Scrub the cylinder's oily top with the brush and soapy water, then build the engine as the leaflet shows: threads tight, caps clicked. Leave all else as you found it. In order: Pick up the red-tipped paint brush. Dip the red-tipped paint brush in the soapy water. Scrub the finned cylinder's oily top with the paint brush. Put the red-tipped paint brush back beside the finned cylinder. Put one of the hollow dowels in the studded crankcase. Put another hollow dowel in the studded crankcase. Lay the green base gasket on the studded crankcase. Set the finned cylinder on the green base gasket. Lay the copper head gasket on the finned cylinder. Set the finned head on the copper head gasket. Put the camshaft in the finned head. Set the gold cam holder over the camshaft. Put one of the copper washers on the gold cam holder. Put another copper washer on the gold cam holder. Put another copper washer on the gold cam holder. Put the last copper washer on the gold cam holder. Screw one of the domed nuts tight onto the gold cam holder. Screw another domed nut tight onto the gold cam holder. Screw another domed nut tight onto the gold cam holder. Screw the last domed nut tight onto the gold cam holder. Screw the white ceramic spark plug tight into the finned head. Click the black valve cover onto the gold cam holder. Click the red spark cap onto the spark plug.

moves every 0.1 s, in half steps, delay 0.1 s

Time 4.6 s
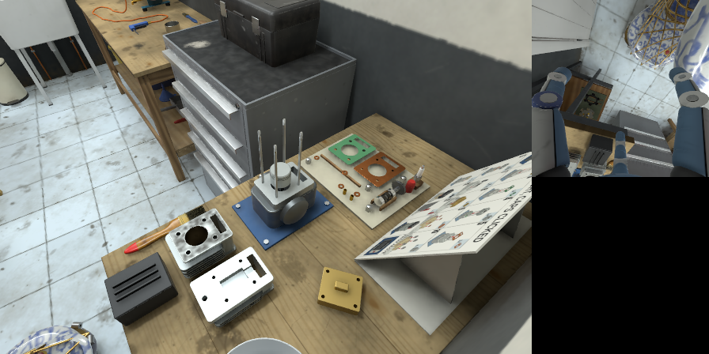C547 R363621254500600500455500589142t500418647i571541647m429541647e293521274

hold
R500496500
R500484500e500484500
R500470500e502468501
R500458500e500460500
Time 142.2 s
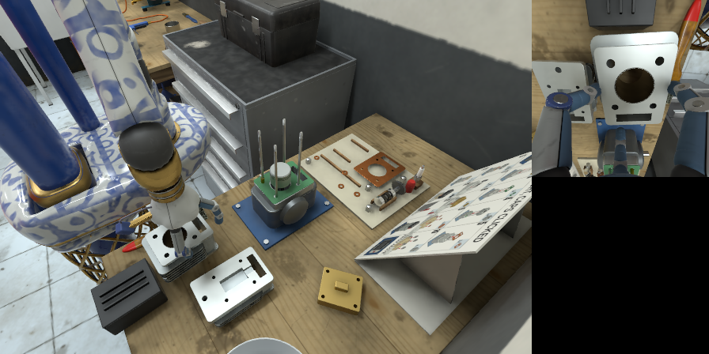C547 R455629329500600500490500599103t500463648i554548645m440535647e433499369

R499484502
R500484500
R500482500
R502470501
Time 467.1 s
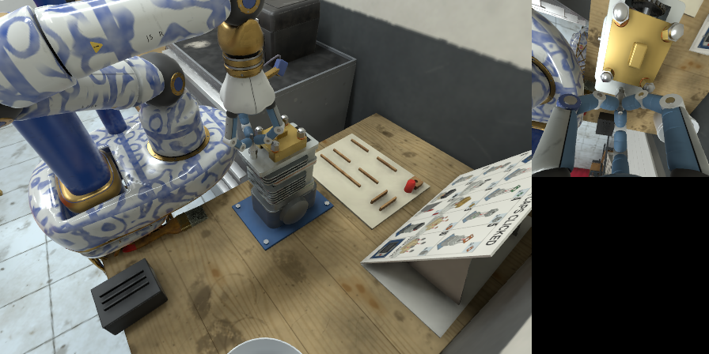C547 R489589355500600499523499403006t500489632i510505632m491506632e416538322

R500498500502612501500e499496504
R500498500502604501500e496492505
R502498501500566500500e499492504
hold
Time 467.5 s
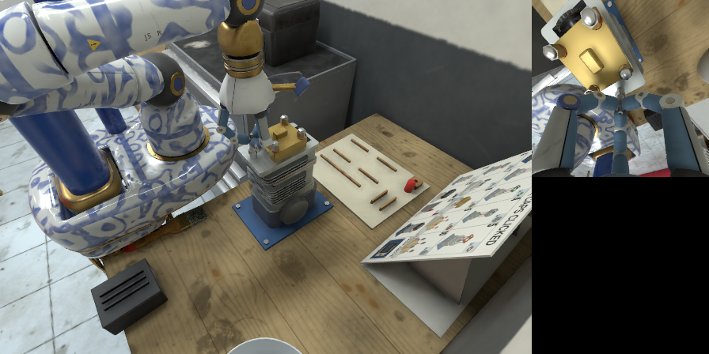C547 R489589355500600500444500417006t500489632i510505632m490505632e415537323

hold
R500498500500500500500
Rt500505497i493498495m506494495
Rt500502499i497499499m502498499
R500498500500496500500t500499500i501500500m499500500
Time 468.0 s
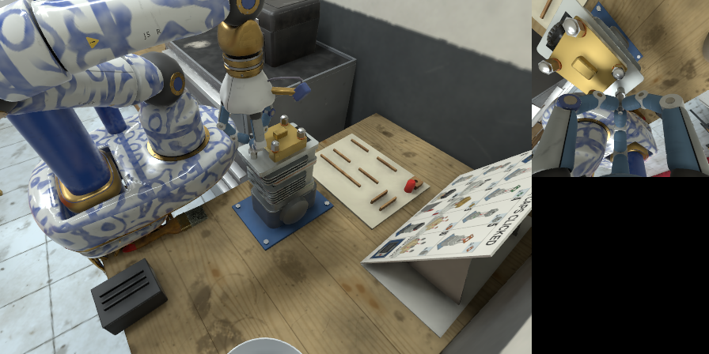C547 R489589355500600500436500424006t500489632i510506632m490506632e415536323

R500498500500488500500t500499500i501501500m499501500
R500500500500474500500t500498499i502501499m499501499
R500500500500438500500t500498499i502501499m498501499e518540475
R500500500500402500500t500497500i502501500
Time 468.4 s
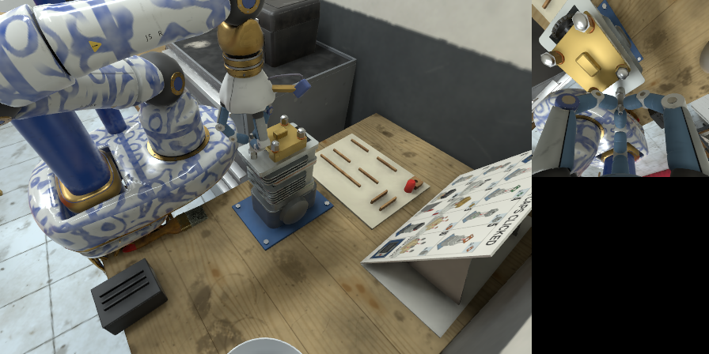C547 R489589355500600500449500414011t500487632i512507632m488507632e416538322

R500500500500386500500t500498500m498501500e525546473
R500500500501384498500e510518491
R500500500499384497500t500499501e500502500
R500500500498384499500i501501501e500498500
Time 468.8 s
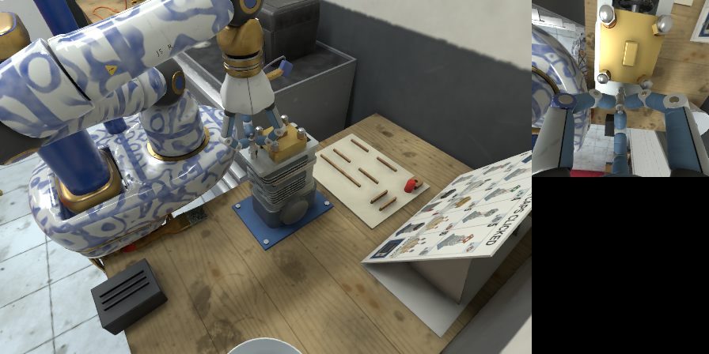C547 R489589355500600500531500405015t500484632i513507632m487508632e420547317

R500500500500384500500e503502499
R500500500500384500500e503506497
R500498500500384500500m499501501e503506497
R500498500500382500500e499496502
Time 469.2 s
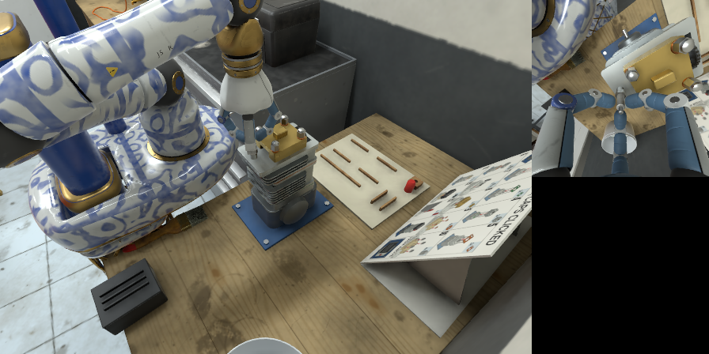C547 R489589355500600500593499464016t500484633i514508633m486508632e420547317

R502500501501382498500e497494503
R502500501501384498500e500500500
R501500498498384499500e503502499
R501500498498384499500e502498501
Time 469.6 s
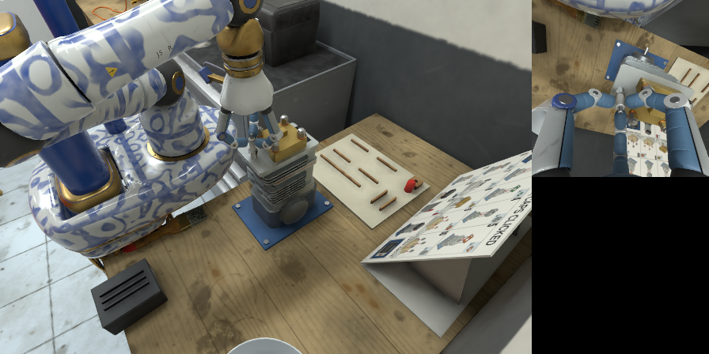C547 R489589355500600500587500550017t500484633i514508633m486509633e420547317

R500500500501384498500e500500500
R499500502501384498500e500502500
R499500502498382499500e499494502
R502498501498382499500e501492503
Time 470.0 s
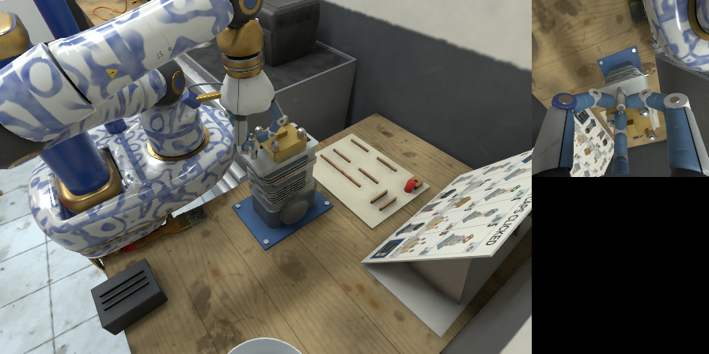C547 R489589355500600500516500599017t500484633i514508633m486509633e420548317

R502498501501384498500e502500501
R500500500501384498500e503506499
R500500500499384497500e503504499
R499500502498392499500e503500499
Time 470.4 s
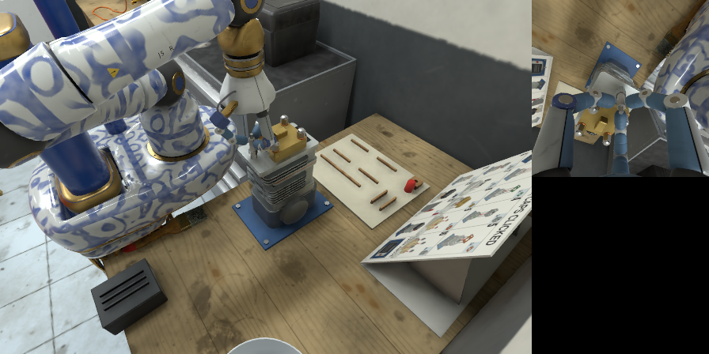C547 R489589355500600500433500574017t500484633i514508633m486509633e420548317

R499500502500432500500e503500499
R500500500500476500500
hold
hold
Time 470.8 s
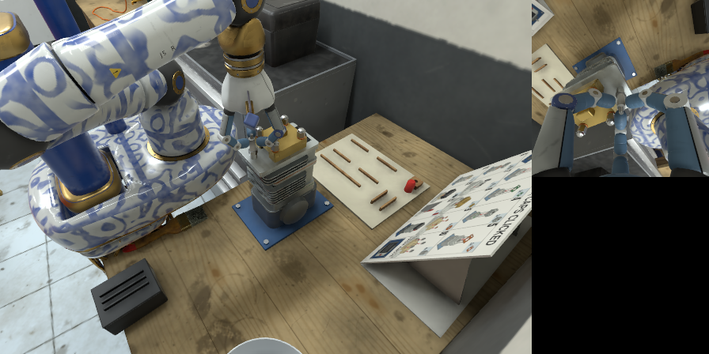C547 R489589355500600500409500541017t500484633i514508633m486509633e421548316

R500500500500502500500t500503500i498498500m503498500
R500500500500504500500t500505500i496497500m505497500
R500498500500510500500t500505500i496497500
R500498500500520500500t500505500i495498500m505497500
R500500500500554500500t500500499i498500499m501499499
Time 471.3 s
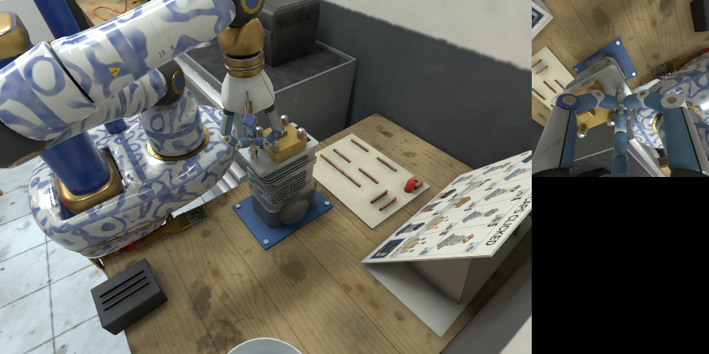C547 R489589355500600500410500544010t500488633i512506633m489507633e420547317

R500500500500592500500t500510492i485492488m514491488
R500500500502608501500t500519483i474486472m525485472e476456529
R500500500502612501500t500525476i469483460m530482460e489482513
R501498498500612500500t500524477i470484461m529482461e496494505
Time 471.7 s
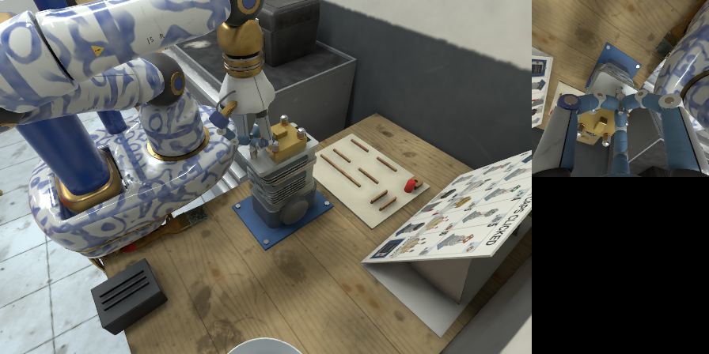C547 R489589355500600500451500587006t500489632i510505632m491506632e416539322

R500498500499610502500e499494504
R500498500499610502500e503504497
R502498501502612501500e504506495
R500498500502612501500e500500500
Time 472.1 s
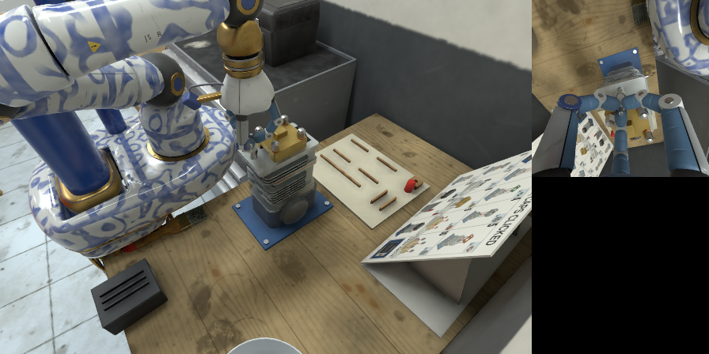C547 R489589355500600500532500595006t500490632i510505632m491506632e415538322

R500498500499612502500e499496502
R502498501499612502500e501496503
R502498501500612500500e500500500
R500498500502612501500e500502500
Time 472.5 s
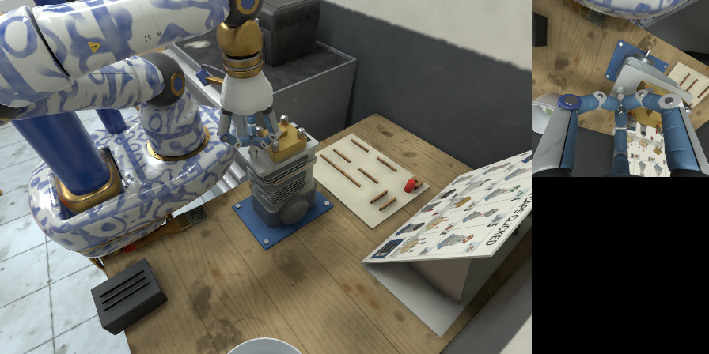C547 R489589355500600499596500528006t500490632i510505632m491506632e415538323

R500498500502610501500e500500500
R502498501499610502500e506504496
R500498500499612502500e506506496
R500498500502612501500e501504498
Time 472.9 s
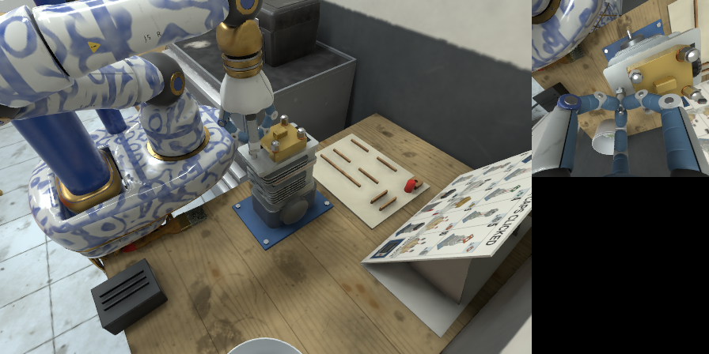C547 R489589355500600499590499456006t500490632i510505632m491506632e415538322

R500498500502612501500e497496501
R500498500500612500500e499494504
R500498500499612502500e499494504
R500498500502612501500e499498502
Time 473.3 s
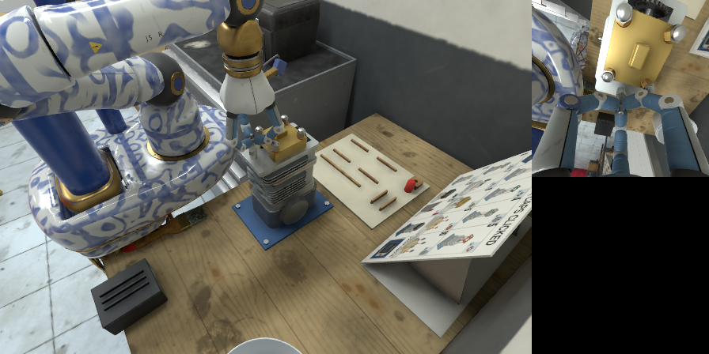C547 R489589355500600499525499403006t500490632i510505632m491506632e415538322

R500498500502608501500e499498502
R503498499500592500500e499496502
R504498500500570500500i466487461m526479462e500494504
R503498499500540500500
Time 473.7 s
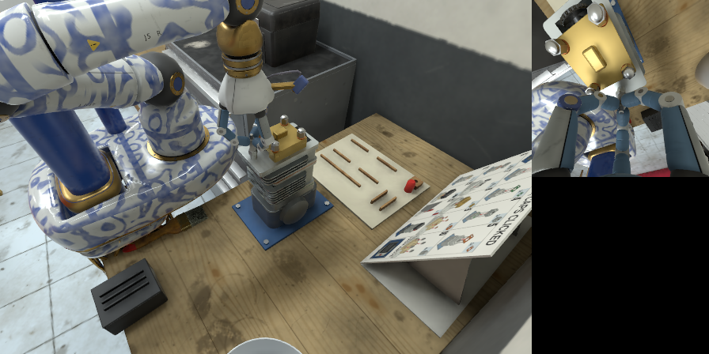C547 R489589356500600500450499413007t500490632i513502632m494508632e415537323

hold
Ri465489459m525477461
hold
Rt500519483i470488469m523482471
Rt500507495i487496492m508492492
Rt500499500i500500501m500500501
Rt500499500i501501500m499501500
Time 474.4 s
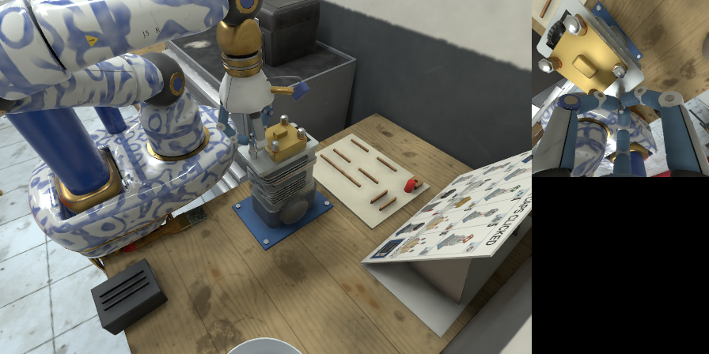C547 R489589356500600499436499423007t500489633i514501633m494509633e415536324

Rt500498500i502501500m498501500
Rt500498499i502502499m498501499
Rt500495499i504504500m494502499
Rt500495499i501504500m493500499
